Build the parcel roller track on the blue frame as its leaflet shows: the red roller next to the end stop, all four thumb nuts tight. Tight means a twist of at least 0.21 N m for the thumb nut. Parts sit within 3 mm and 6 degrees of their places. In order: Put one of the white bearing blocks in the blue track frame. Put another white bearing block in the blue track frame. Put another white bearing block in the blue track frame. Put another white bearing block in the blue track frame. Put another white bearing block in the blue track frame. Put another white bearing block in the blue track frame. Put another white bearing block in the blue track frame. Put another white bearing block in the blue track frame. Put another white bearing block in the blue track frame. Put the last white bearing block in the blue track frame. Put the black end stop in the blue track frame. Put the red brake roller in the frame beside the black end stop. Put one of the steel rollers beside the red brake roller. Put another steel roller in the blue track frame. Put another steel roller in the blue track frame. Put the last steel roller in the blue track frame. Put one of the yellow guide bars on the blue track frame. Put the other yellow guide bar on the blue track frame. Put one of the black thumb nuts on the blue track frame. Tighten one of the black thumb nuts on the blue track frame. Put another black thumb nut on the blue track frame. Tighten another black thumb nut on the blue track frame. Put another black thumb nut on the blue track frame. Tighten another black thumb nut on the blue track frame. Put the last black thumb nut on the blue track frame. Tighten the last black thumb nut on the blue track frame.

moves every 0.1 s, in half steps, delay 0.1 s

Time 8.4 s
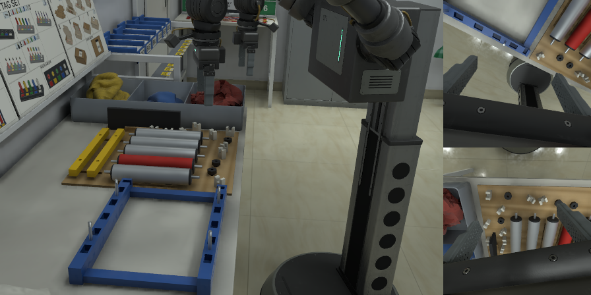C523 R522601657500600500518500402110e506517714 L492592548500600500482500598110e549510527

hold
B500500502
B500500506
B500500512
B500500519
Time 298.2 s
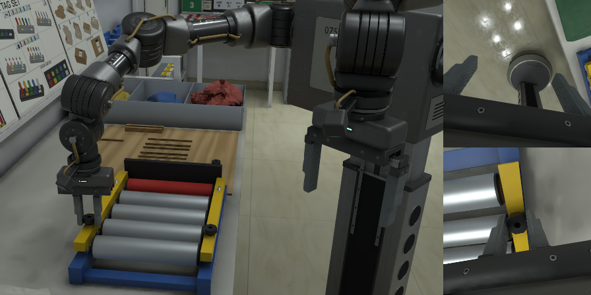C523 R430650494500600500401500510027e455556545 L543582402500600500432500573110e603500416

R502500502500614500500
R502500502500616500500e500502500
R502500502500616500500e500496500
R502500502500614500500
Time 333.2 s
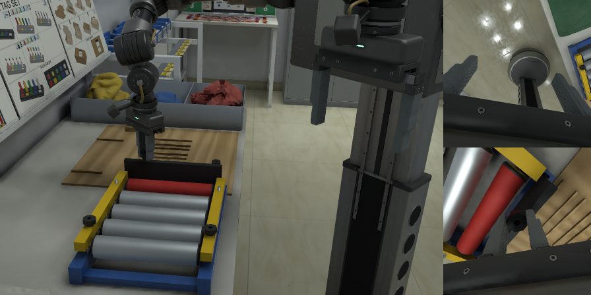C523 R451639561500600500429500570027e450539613 L543557402500600500432500573110e603475416

R451496456500458500500
R452496458498460500500
R456496462498462502500
R463496467500468502500
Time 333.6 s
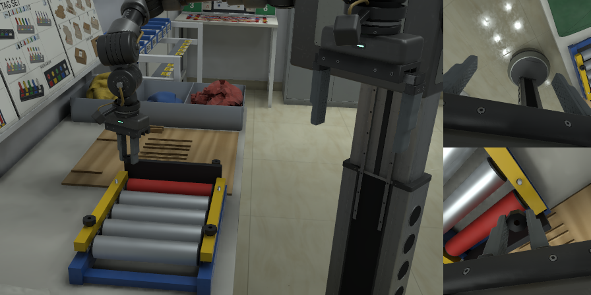C523 R441638552500600500412500547027e448539605 L543557402500600500432500573110e603475416

R472496474500474500500
R484498484500484500500
R491500495
hold
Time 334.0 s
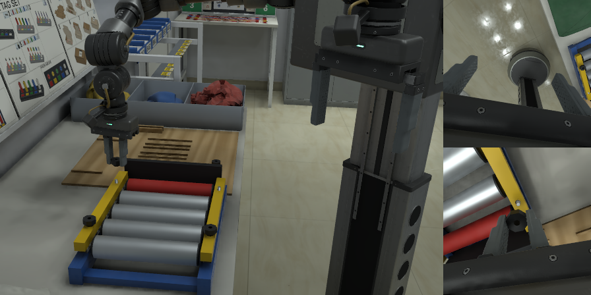C523 R435637547500600500405500530027e447538599 L543557402500600500432500573110e603475416

hold
hold
hold
hold
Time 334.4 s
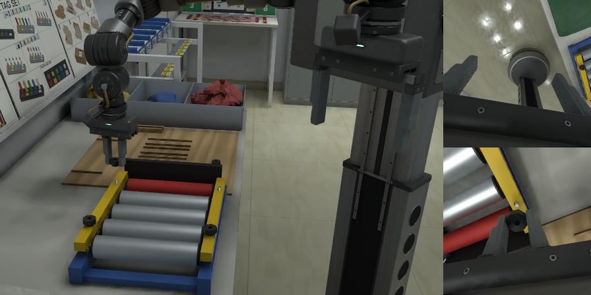C523 R435638547500600500404500529027e447538599 L543557402500600500432500573110e603475416

R500522500
R500542500500498500500
R500548500
R498536500
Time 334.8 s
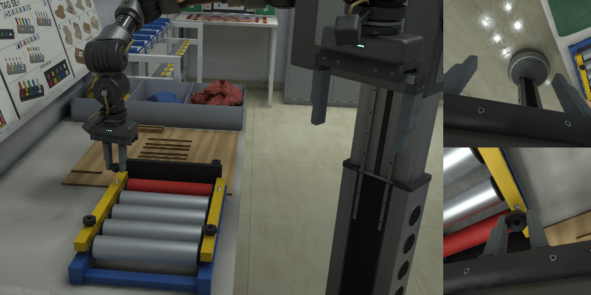C523 R435643547500600500404500529027e447540597 L543557402500600500432500573110e603475416

R500526500
R502518500
R502514500
R500514500500508500500
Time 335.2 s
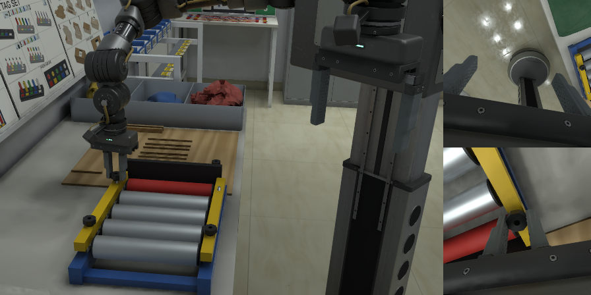C523 R435648547500600500404500529027e448544596 L543557402500600500432500573110e603475416

R500510500500546500500e502508498
R500506500500590500500e502510502
R500506500500616500500
R500506500500622500500
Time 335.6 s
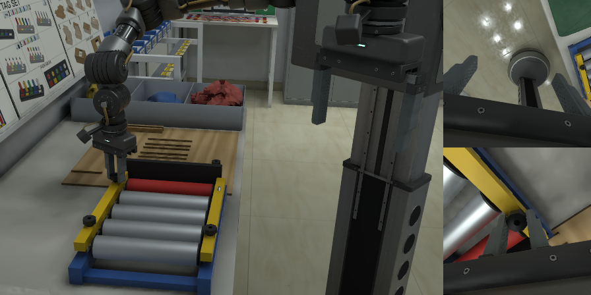C523 R435649547500600500422500563027e448545596 L543557402500600500432500573110e603475416

R500506500500622500500
R500506502500622500500
R500506502500622500500
R498506502500624500500
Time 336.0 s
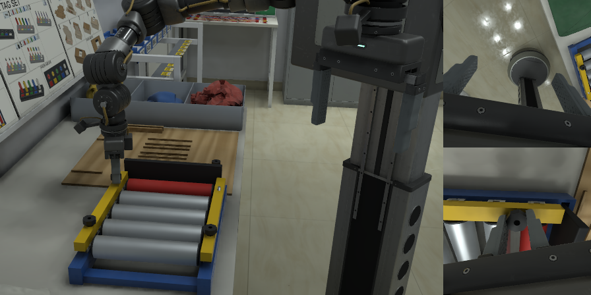C523 R435649547500600500493500600027e449549597 L543557402500600500432500573110e603475416

R498506502500624500500e505516507
R498506502500624500500
R498506502500624500500
R500506502500622500500
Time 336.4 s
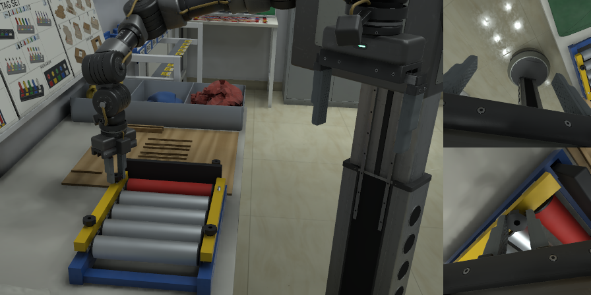C523 R435649547500600500569500572027e450552598 L543557402500600500432500573110e603475416

R501506504500622500500e505514505
R501506504500624500500
R501506504500624500500
R501506504500622500500
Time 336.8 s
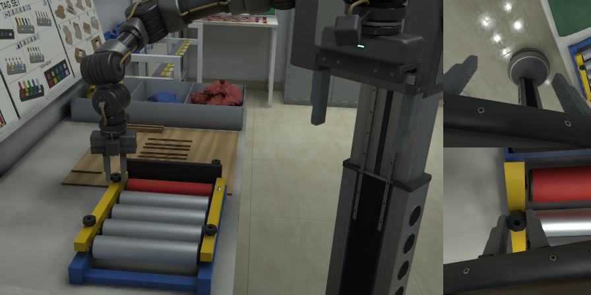C523 R435649547500600500599500488027e451555599 L543557402500600500432500573110e603475416

R501506504500624500500
R501506504500622500500e505512503
R503506504500624500500e500500500
R503506504500614500500
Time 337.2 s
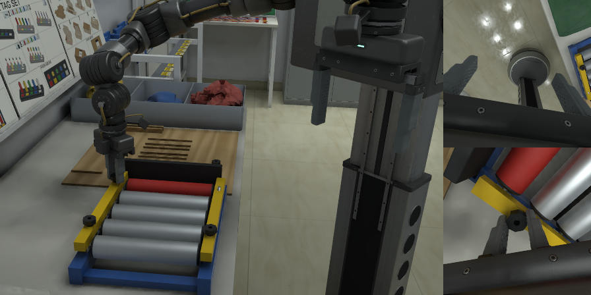C523 R435649547500600500566500425027e452558600 L543557402500600500432500573110e603475416

R503506504500576500500
R503506504500534500500
hold
hold
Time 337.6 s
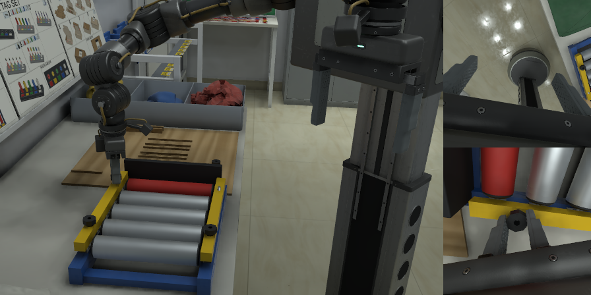C523 R435649547500600500527500404027e452558600 L543557402500600500432500573110e603475416

R502506502500500500510
hold
hold
hold
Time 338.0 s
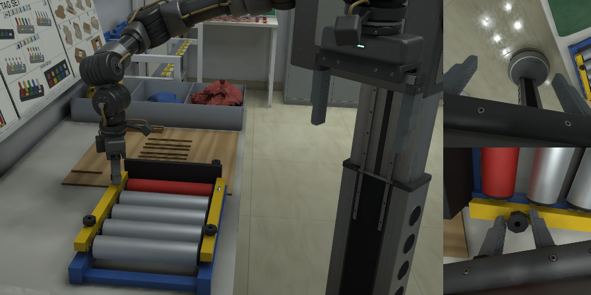C523 R435650547500600500527500404037e452558600 L543557402500600500432500573110e603475416

R500498500500492500500
R500498500500456500500
R500498500500416500500
R500498500500392500500e493482495
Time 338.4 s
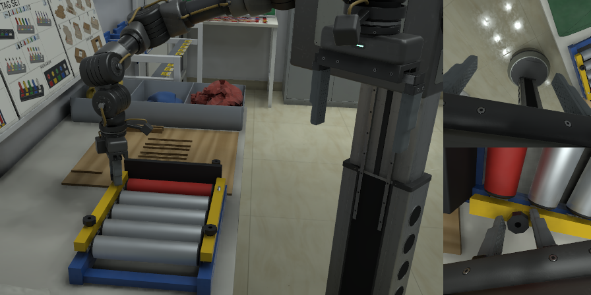C523 R435650547500600500545500410037e452558600 L543557402500600500432500573110e603475416

R500500502500386500500
R500500500500384500500
R502500500500384500500
R500498500500384500500
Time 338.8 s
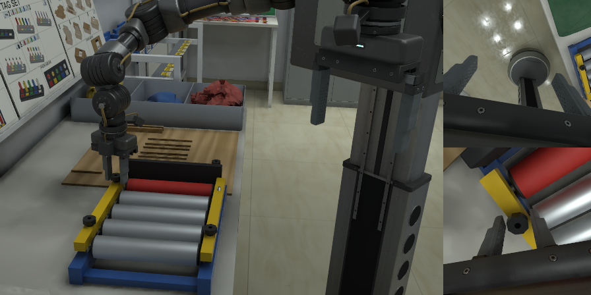C523 R435650547500600500597500477037e451554599 L543557402500600500432500573110e603475416

R500500502500386500500e493482495
R500500500500384500500
R500500500500386500500
R500500500500386500500
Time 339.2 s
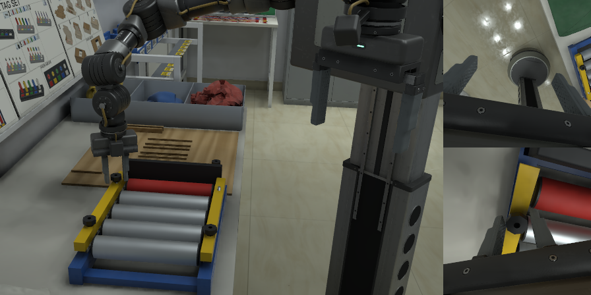C523 R435650547500600500590500544037e450552598 L543557402500600500432500573110e603475416

R500500500500386500500
R502500500500386500500e495482493
R502498500500386500500
R500498500500386500500
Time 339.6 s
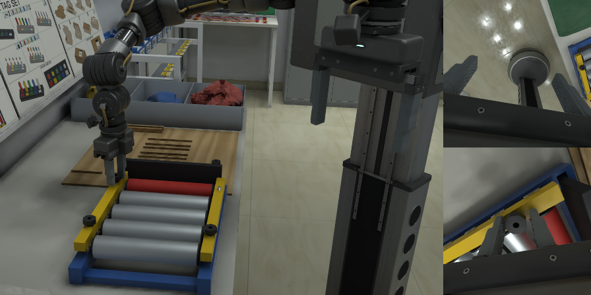C523 R435650547500600500533500595037e449549597 L543557402500600500432500573110e603475416

R500500500500386500500
R500500500498384500500
R500500500498384500500e495480491
R500500500500384500500
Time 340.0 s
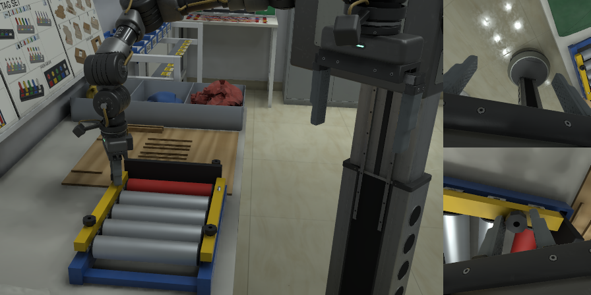C523 R435650547500600500456500590037e448546596 L543557402500600500432500573110e603475416

R500498498500386500500
R500498500500386500500
R500500500500386500500
R500500502500386500500
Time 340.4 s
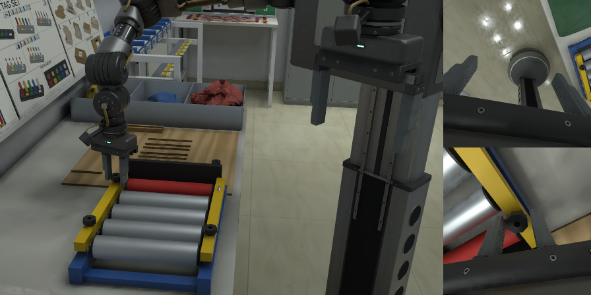C523 R435649547500600500405500532037e447543594 L543557402500600500432500573110e603475416

R500500502500386500500
R500500500500386500500e496478484
R502500498500386500500e499488492
R500498500500386500500
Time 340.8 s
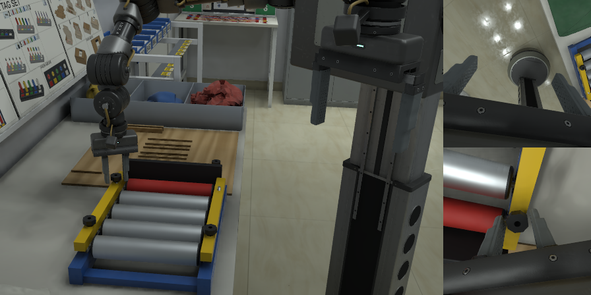C523 R435650547500600500410500456037e446539592 L543557402500600500432500573110e603475416

R500500502500392500500
R500500500500428500500
R500500500500470500500
hold
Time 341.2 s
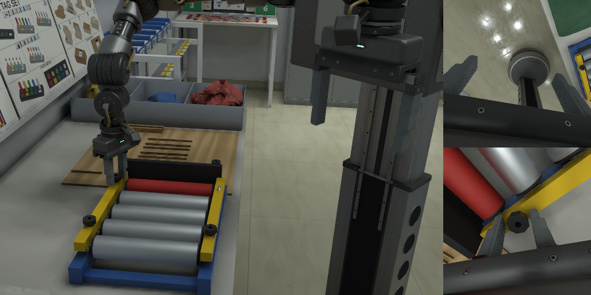C523 R435650547500600500452500413037e446538590 L543557402500600500432500573110e603475415

hold
hold
R500500500500500500463
hold
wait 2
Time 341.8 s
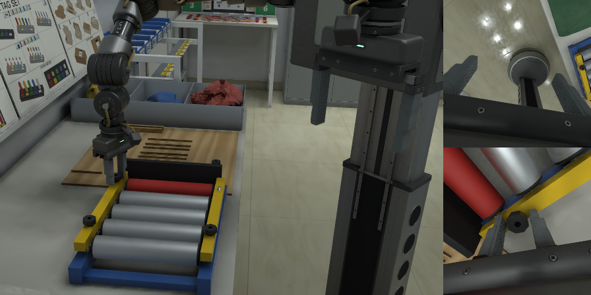C523 R435650547500600500452500412029e446538590 L543557402500600500432500573110e603475415

hold
hold
R502498502500524500500
R502498502500566500500
R502498502500600500500
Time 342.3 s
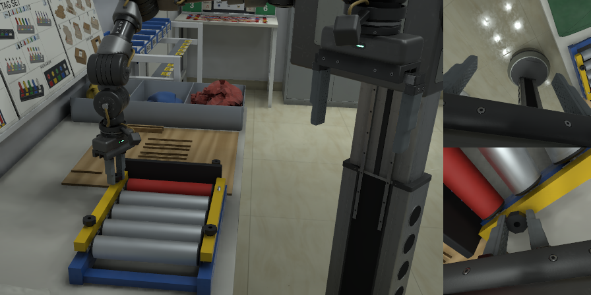C523 R435650547500600500448500415027e446538591 L543557402500600500432500573110e603475415

R502498502500612500500
R502498502500614500500
R502498502500614500500
R502498502500614500500
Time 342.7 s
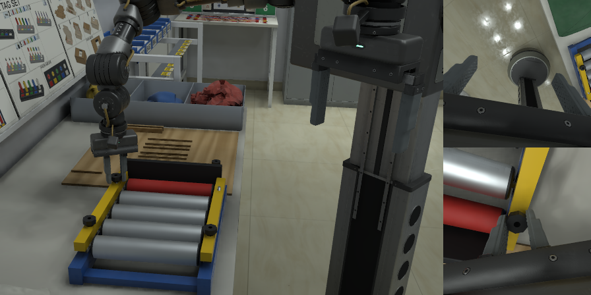C523 R435650547500600500405500470027e447541593 L543557402500600500432500573110e603475415

R502498500500616500500
R500498500500616500500
R500498500500616500500e503514510
R500498502500616500500
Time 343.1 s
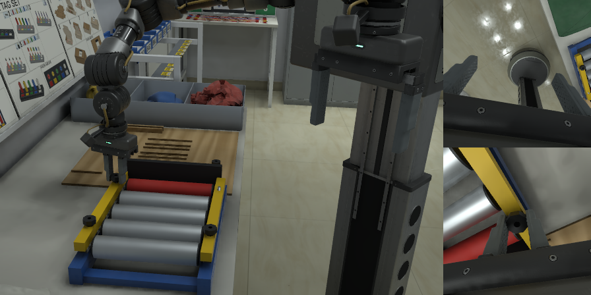C523 R435650547500600500416500555027e448546596 L543557402500600500432500573110e603475416

R500498502500616500500
R500498502500614500500
R500498502500614500500e503510506
R500498502500614500500
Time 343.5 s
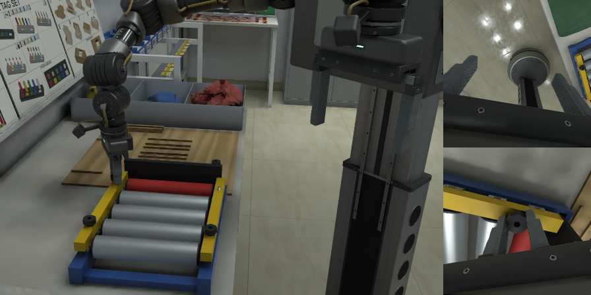C523 R435650547500600500471500596027e449549597 L543557402500600500432500573110e603475416

R500498502500616500500
R500498502500614500500
R500498502500614500500
R500498502500614500500
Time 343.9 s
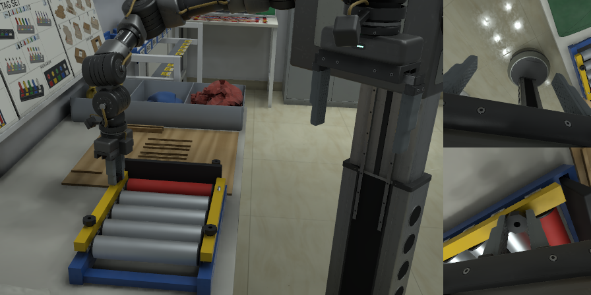C523 R435650547500600500546500589027e449551598 L543557402500600500432500573110e603475416

R500498502500614500500e503508504
R500498502500616500500
R500498502500616500500
R500498502500614500500
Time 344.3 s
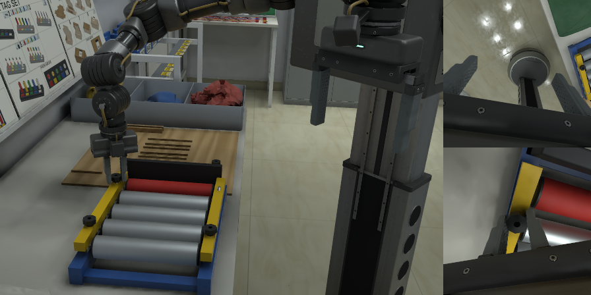C523 R435650547500600500596500530027e450554599 L543557402500600500432500573110e603475416

R501498504500616500500
R501498504500616500500
R501496504502614500500
R500496502502614500500e504508501
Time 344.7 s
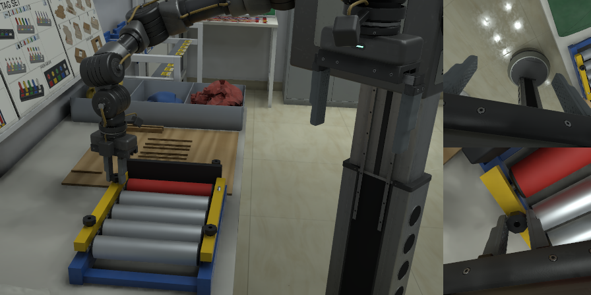C523 R435650547500600500589500453027e451557600 L543557402500600500432500573110e603475416

R502496502500614500500
R502496502500592500500
R502496502500550500500
R502496502500516500500
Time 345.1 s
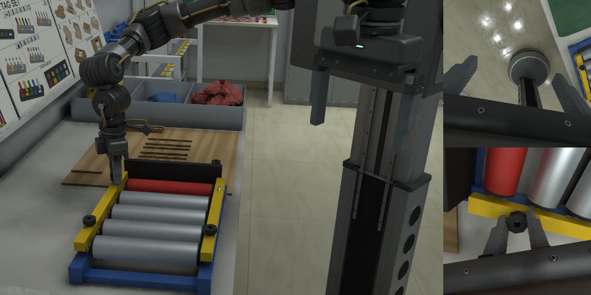C523 R435650547500600500530500405027e453560601 L543557402500600500432500573110e603475416

hold
hold
R502496502502498500510
hold
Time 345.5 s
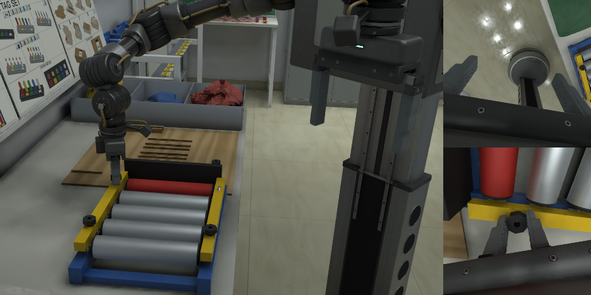C523 R435650547500600500527500404027e453560601 L543557402500600500432500573110e603475416

hold
hold
R500502498498492500500
R500502500500456500500
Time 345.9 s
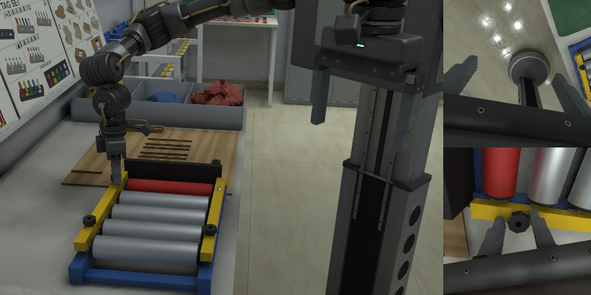C523 R435649547500600501527500404037e452560600 L543557402500600500432500573110e603475416

R500500502500416500500
R500498500500392500500
R500498500500386500500e494482499
R502500500500384500500
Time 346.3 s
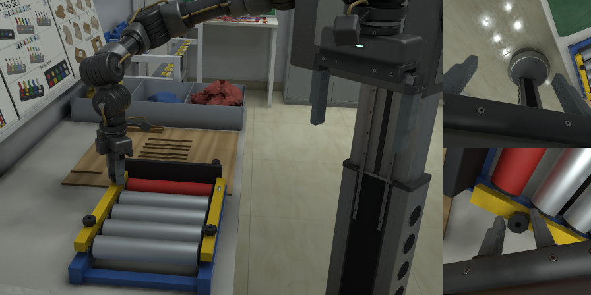C523 R435650547500600500567500426037e452558600 L543557402500600500432500573110e603475416

R500500500500384500500
R500500500500384500500
R500498500500384500500e493482495
R500498500500386500500
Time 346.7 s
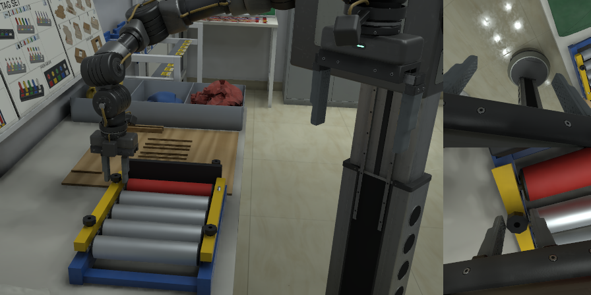C523 R435650547500600500600500496037e451555600 L543557402500600500432500573110e603475416

R500500500500386500500
R500500500500386500500
R500500500500386500500
R500498500500384500500e495482495
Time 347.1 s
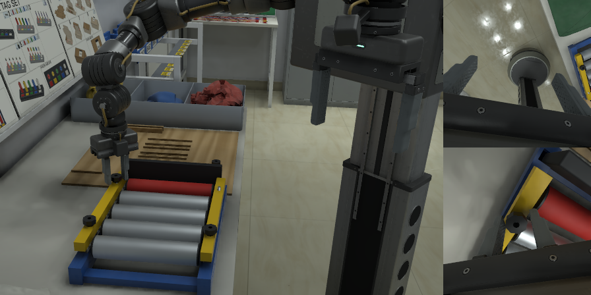C523 R435650547500600500574500568037e450553599 L543557402500600500432500573110e603475416

R502500500500384500500
R500498500500384500500
R500500500500384500500
R500498500500386500500e495482495
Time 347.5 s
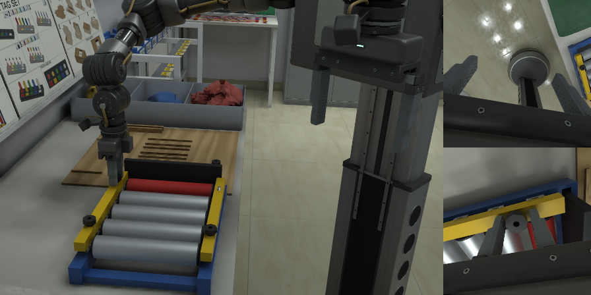C523 R435650547500600500504500600037e449549597 L543557402500600500432500573110e603475416

R502500500500384500500
R500500500500386500500
R500500500500386500500
R500500500500386500500e494478489
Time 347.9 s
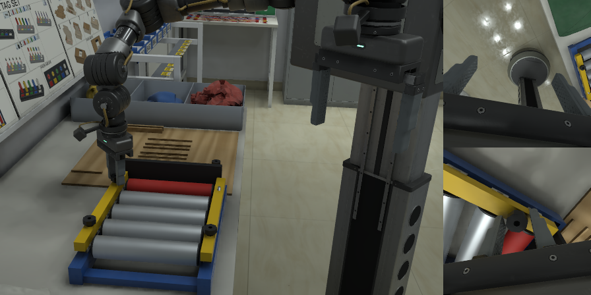C523 R435650547500600500432500573037e448546596 L543557402500600500432500573110e603475416

R500500500500384500500
R500498500500384500500
R502498500500384500500
R500500500500386500500
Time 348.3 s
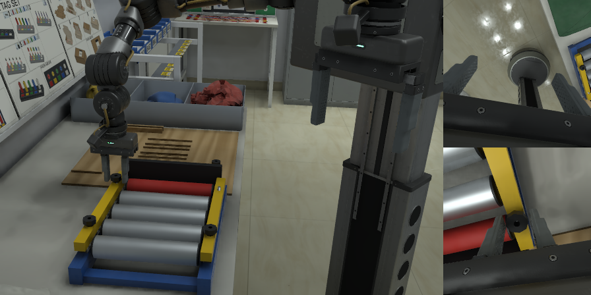C523 R435650547500600500400500504037e447543594 L543557402500600500432500573110e603475416

R500500502500386498500
R500500500500386498500
R500500500500392500500
R500500500500428500500
